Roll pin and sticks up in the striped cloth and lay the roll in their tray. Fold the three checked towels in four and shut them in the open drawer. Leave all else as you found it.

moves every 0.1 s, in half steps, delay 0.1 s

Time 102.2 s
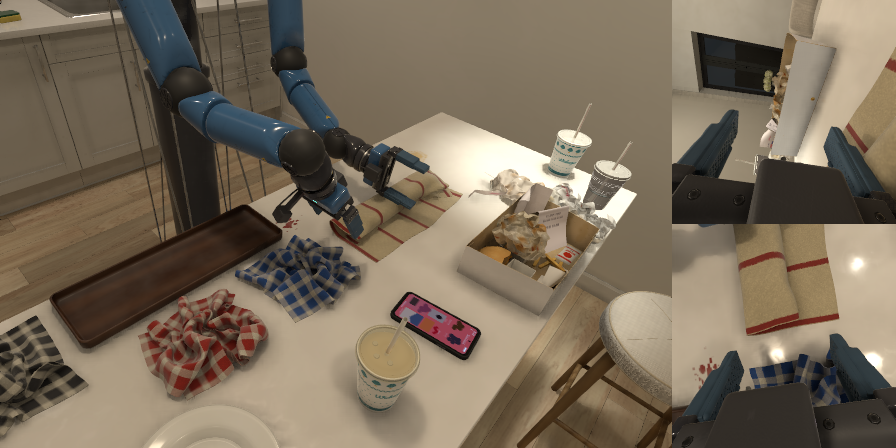C538 R512640428534587536573500432094e432591459 L558635457581511443491599506093e474605558

L506500496
L504500496
L504500496
L506500496
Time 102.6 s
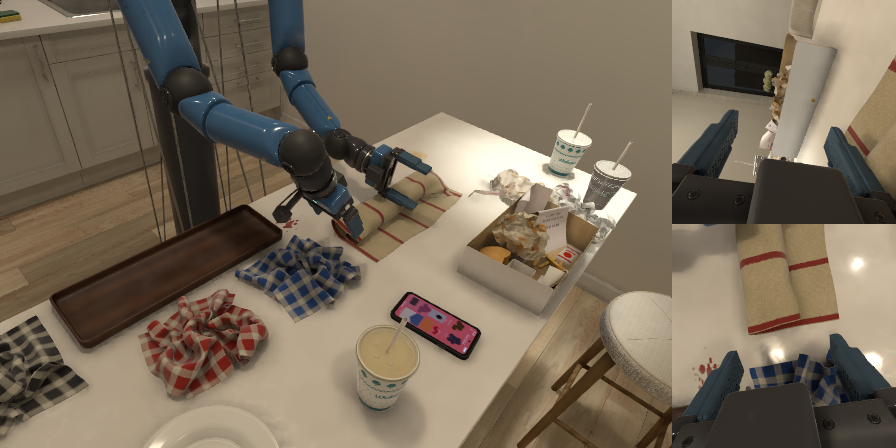C538 R512640428534587536573500432094e432591459 L559635456581511443491599506094e475605556

L506500496
L506500494
L506500494
L506498496
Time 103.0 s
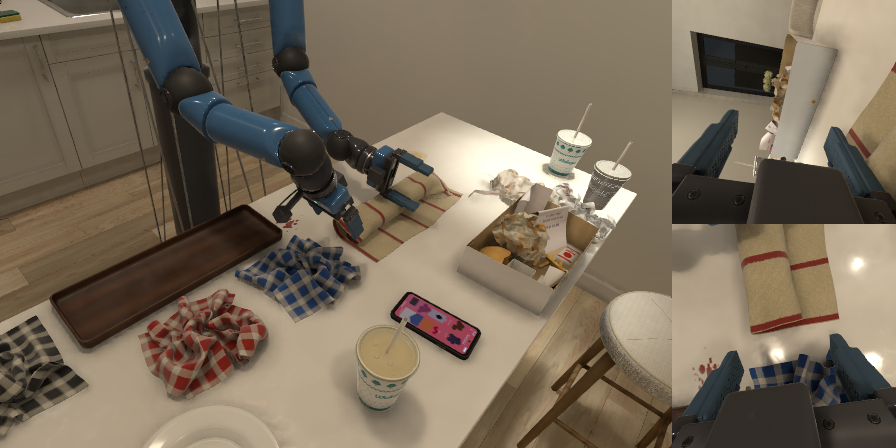C538 R512640428534587536573500432094e432591459 L561635455581511443491599506093e476605555

L506500496
L506500496
L504500496
L504502496
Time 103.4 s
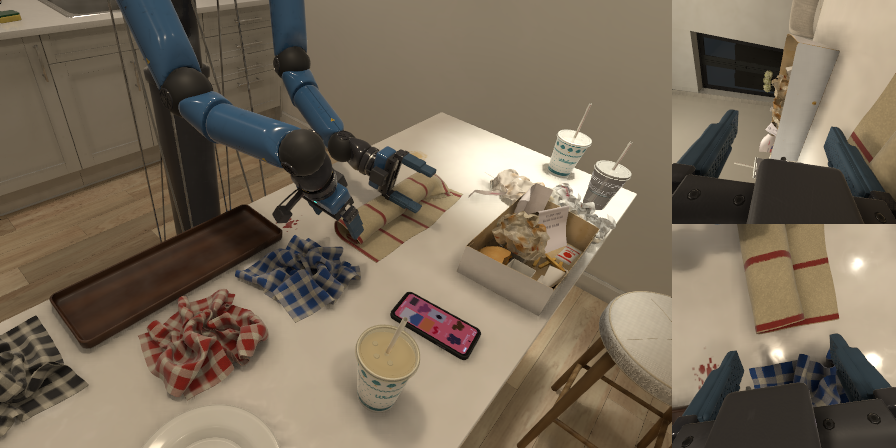C538 R512640428534587536573500432094e432591459 L562635454581511443491599506094e477604554

L506502496
L506500496
L504500496
L506500494
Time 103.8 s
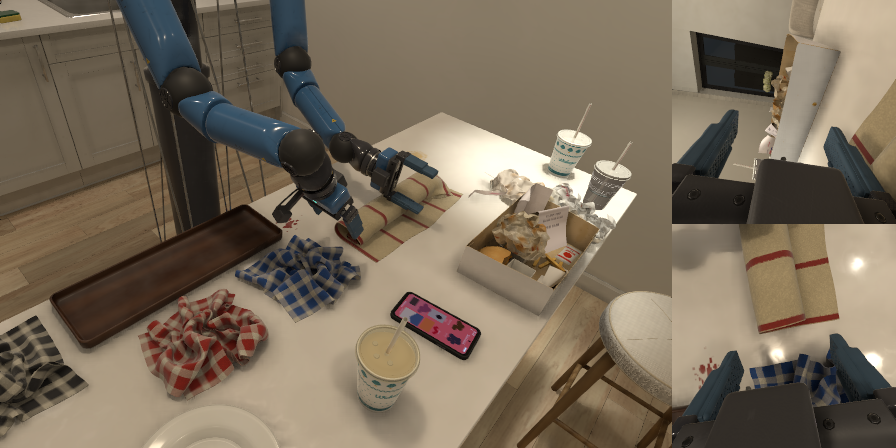C538 R512640428534587536573500432094e432591459 L563635453581511443491599506094e478604553

L506500494
L506500496
L504500496
L504500496
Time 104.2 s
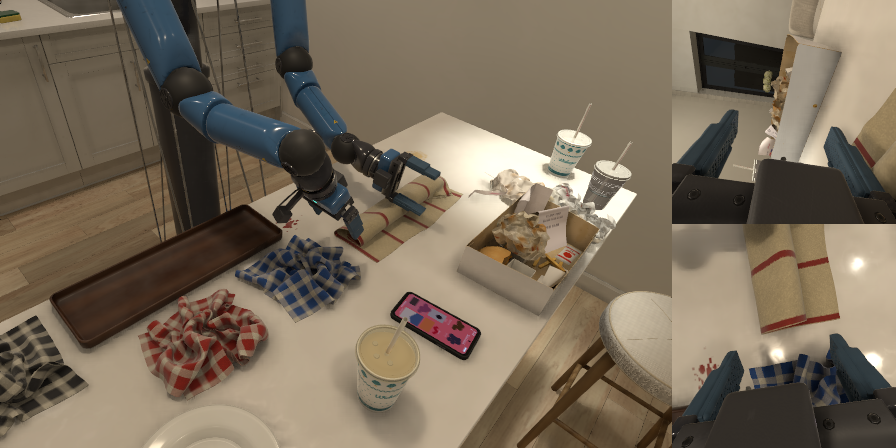C538 R512640428534587536573500432094e432591459 L564635452581511443491599506094e479604551

L504502496
L504500496
L504500496
L504500496
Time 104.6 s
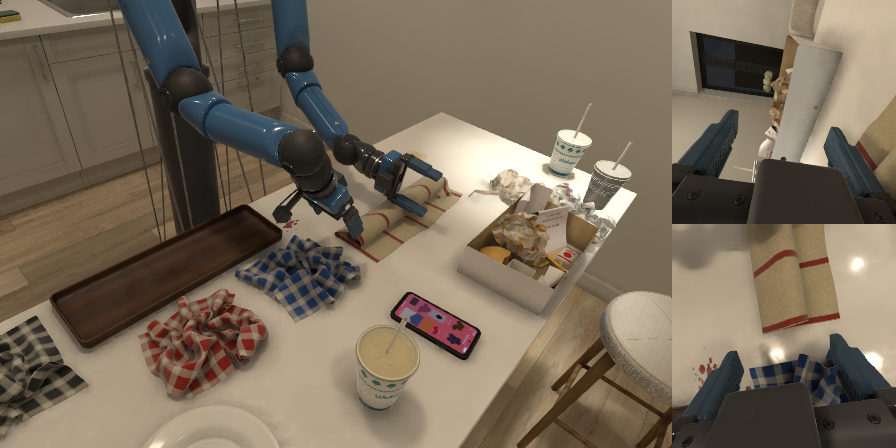C538 R512640428534587536573500432094e432591459 L565635451581511443491599506094e479603550

L506500496
L504502496
hold
hold
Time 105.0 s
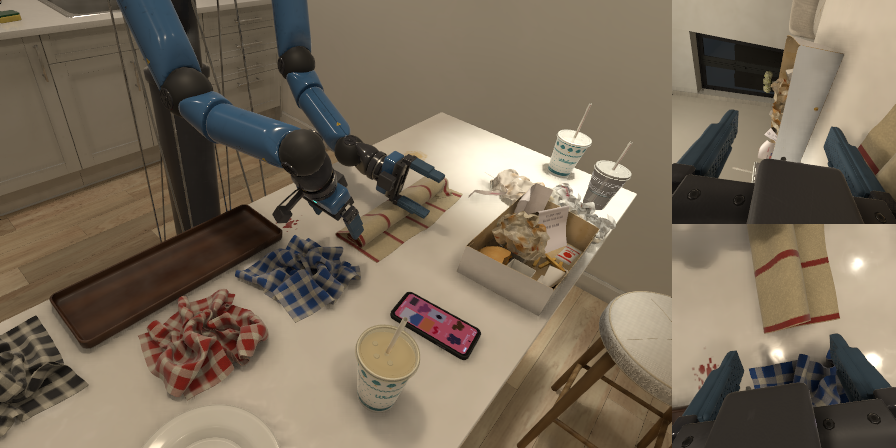C538 R512640428534587536573500432094e432591459 L566636450581511443491599506093e480603549

hold
hold
hold
hold
